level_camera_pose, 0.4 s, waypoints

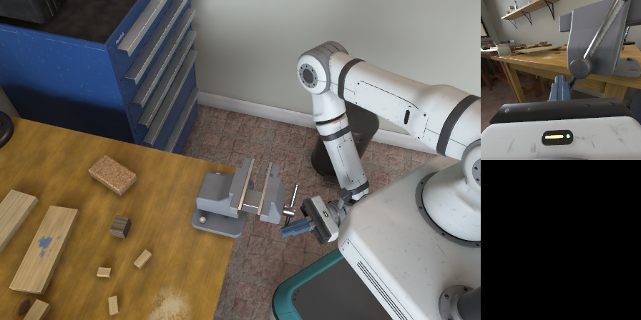R 150 813 372, -93 -3 -37, -37 -1 93, 0. Camera 823, 4 81 58, 100 -5 0
R537703343407497463463499593000

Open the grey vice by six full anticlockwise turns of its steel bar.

R542703364407499463463499593000
